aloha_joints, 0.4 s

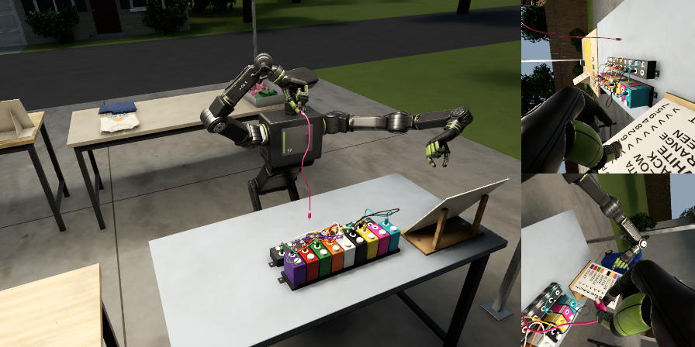R joints 134 42 -70 89 129 -86 -43, 364 -106 493, 55 10 -83, -20 98 -1, 1, tips 16 35 125, 16 56 126, 7 45 63, -11 43 56, -22 42 51. L joints 97 48 -64 38 123 -97 -127, 602 377 274, 66 -29 -70, 40 92 0, 13, tips 15 -27 124, 16 -66 126, 7 -44 74, -10 -40 66, -21 -39 59. Torso joints 358. Base. Camera 1524 -659 935, -83 27 -49, 33 94 -4
[1.701, 0.839, -1.113, 0.669, 2.154, -1.700, -2.210, 0.14, 0.015, -0.027, 0.124, 0.016, -0.066, 0.126, 0.007, -0.044, 0.074, -0.010, -0.040, 0.066, -0.021, -0.039, 0.059, 2.347, 0.730, -1.230, 1.558, 2.255, -1.495, -0.751, 0.01, 0.016, 0.035, 0.125, 0.016, 0.056, 0.126, 0.007, 0.045, 0.063, -0.011, 0.043, 0.056, -0.022, 0.042, 0.051, 0.358, 0.000, 0.000, 0.000]

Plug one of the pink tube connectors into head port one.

[1.701, 0.840, -1.113, 0.670, 2.154, -1.700, -2.209, 0.14, 0.015, -0.028, 0.124, 0.015, -0.067, 0.125, 0.007, -0.044, 0.074, -0.010, -0.040, 0.066, -0.021, -0.039, 0.060, 2.303, 0.517, -1.197, 1.497, 2.296, -1.395, -0.812, 0.00, 0.017, 0.042, 0.123, 0.017, 0.048, 0.123, 0.007, 0.044, 0.064, -0.011, 0.043, 0.057, -0.021, 0.042, 0.052, 0.358, 0.000, 0.000, 0.000]
